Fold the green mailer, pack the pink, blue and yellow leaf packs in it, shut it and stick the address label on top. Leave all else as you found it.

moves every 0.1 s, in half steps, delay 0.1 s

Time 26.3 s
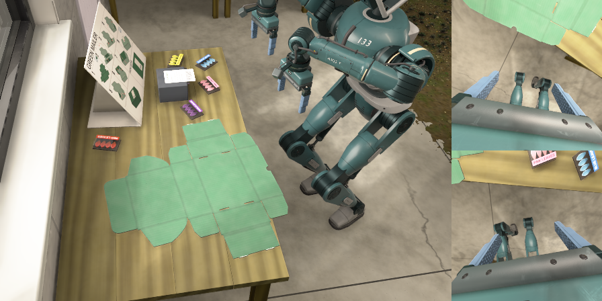C546 R540726601500600499455501589110e541685675 L558726521500600500454500589110e623682488

hold
B502501499
B506505497
B511509494
B517514491
B523518488
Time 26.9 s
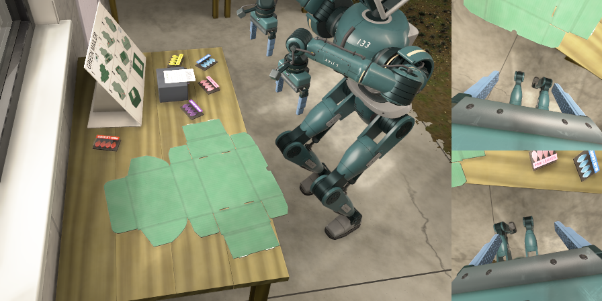C546 R538726599500600499456501590110e540685673 L555726519500600499456500590110e621682485

B528522486
B532526484
B536529481
B540531479
B542533478
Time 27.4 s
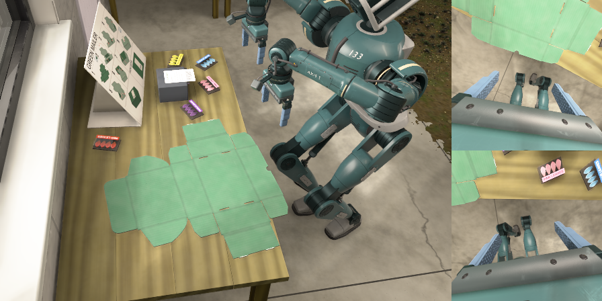C546 R529726586500600499462501592110e536685661 L541726505500600499461500592110e606681469

B545535477
B546536477
B547537476
B547537476
B546536476
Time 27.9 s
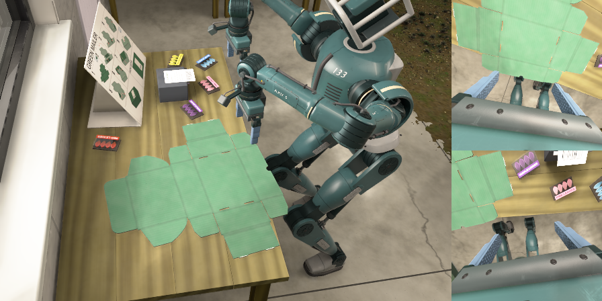C546 R514726568500600499470501595110e527685643 L518726486500600499469500595110e580681445

B544534477
B541532478
B539531480
B536529482
B531525484
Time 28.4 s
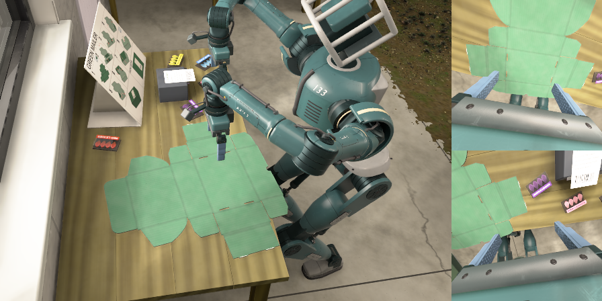C546 R498726552500600499478501598110e518685626 L496726471500600500477500597110e554682424

B526521486
B521517489
B516513492
B511508495
B505503497
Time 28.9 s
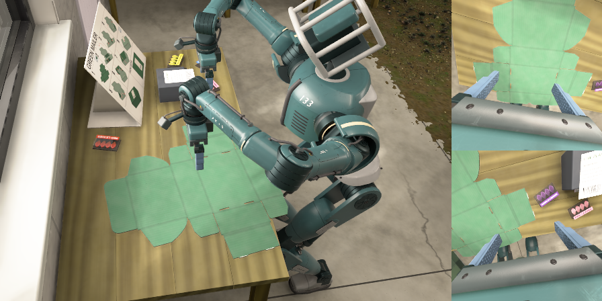C546 R489726545500600499482500598110e512685616 L484726463500600500482500598110e538682413

hold
hold
hold
hold
hold
hold
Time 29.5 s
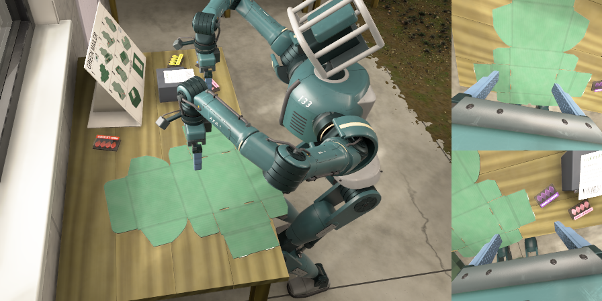C546 R489726545500600499483501598110e511685615 L483726463500600500482500598110e536682412

E493511
E481528
E473541
E476536
hold
hold
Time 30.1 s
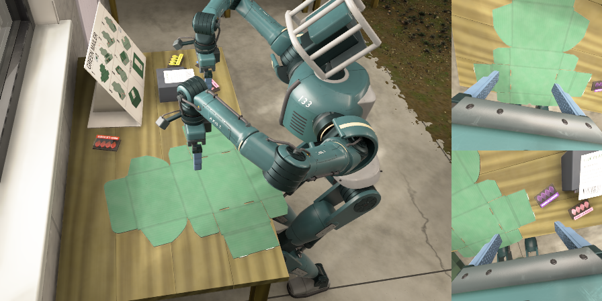C546 R489726545500600499483501598110e511685615 L483726463500600500482500598110e536682412

hold
hold
hold
hold
R504508496500498500493 L512518502500498500497
R508518490500498500479 L526540503500496500490
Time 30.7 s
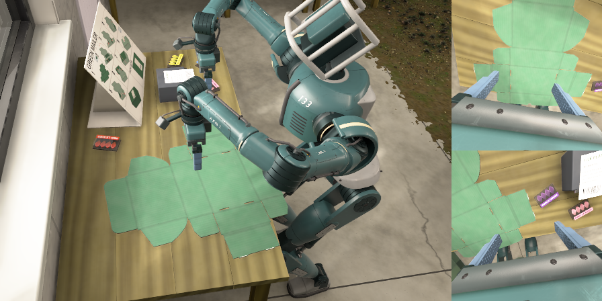C546 R489727545500600499483501598109e511685615 L484726463500600500482500598110e536682412

R513530484500496500500 L540564505500494500500
R515540481500496500479 L550582506500490500493
R517544479500496500500 L558590510500490500500e513526472
R517542477500496500481 L558590510500490500493e511524476
R517542477500494500500 L556588508502490500500e507526482
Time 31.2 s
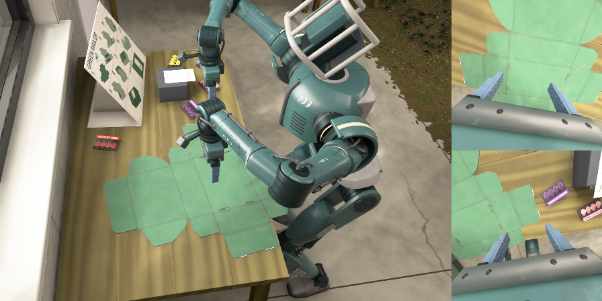C546 R493736540500600500479500598071e509687614 L496746465499600499475501597089e539687405

R517544479500494500481 L552586506502492498500
R517542479500496500500 L540580505500494498500
R517542479500496500481 L526572503500496500500
R517542477500494500500e485506480 L514564504
R517542477500494500481e485506478 L504556502500498500497
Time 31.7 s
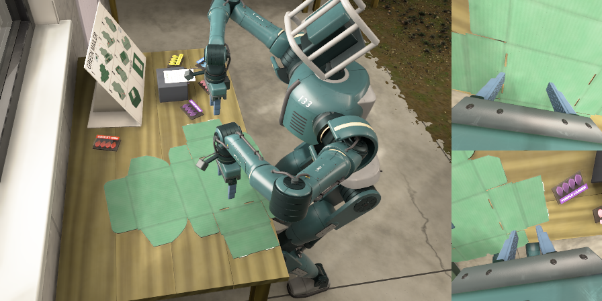C546 R498748534500600500475500597034e504690609 L507768467500600500469500595086e539695402

R517542479500494500500e485508478 L500542500
R517542479500496500484 L498528498500500500500
R515542479500496500500 L498518500
R515544479500494498490 L500512500
R513546484
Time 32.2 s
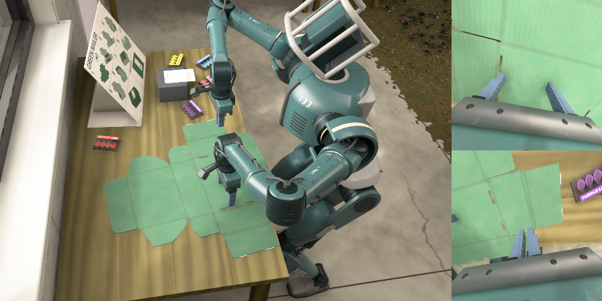C546 R502759528500600500470500595003e500692603 L507776467500600500468500595083e537700402

R508550490500498500500
R504554496
R502554498
R500542500e494514492
R500530500
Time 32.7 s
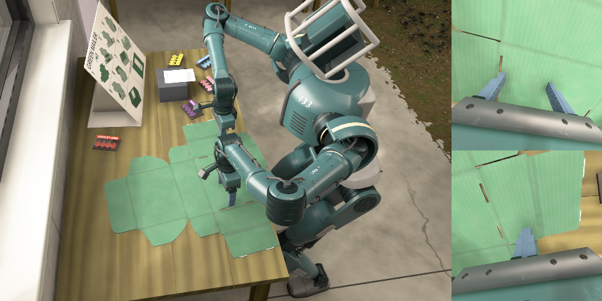C546 R504773526500600500469500595000e496699598 L507776467500600500468500595083e537700402

R498518500
R498512500
R498512500
hold
hold
R504516494500510500500 L490514496500508498500
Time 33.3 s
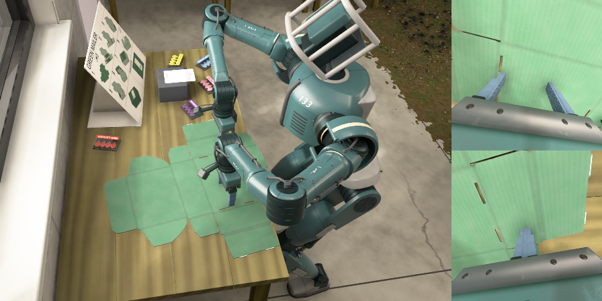C546 R504775526500600500469500595000e496700597 L507776467499600500468500595083e537700402

R508518486500518500500 L480518491500516498500e496504500
R505518474498520498500 L469518481500518500500e498504500
R497518466498518498500 L461518475500516500500
R485518462498514498500 L459518473500512500500
R477518463498508498500 L459518471500510500500
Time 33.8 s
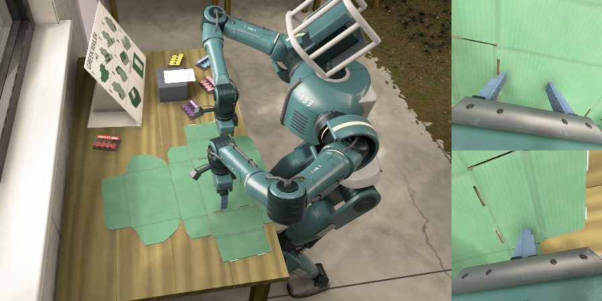C546 R504775522500600501482499598000e494699593 L502776464500600500481500598083e537700402

R471518465498504500500 L459518469500508500500
R469518469 L461518467500506500500
R471514473498502500500 L463520467
R475508479 L467522469
R484502487 L475528479
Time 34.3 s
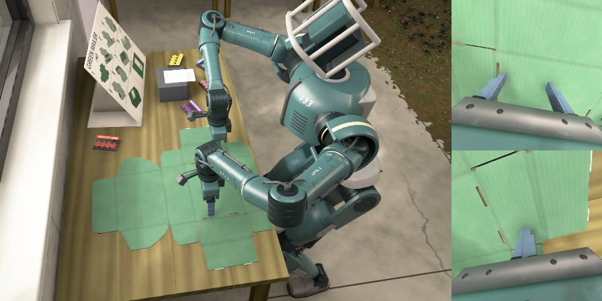C546 R499775515500600500485500599000e492700587 L493776457500600500486500599083e537702401

R490494494 L486532486
L492534488
hold
hold
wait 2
R494502496
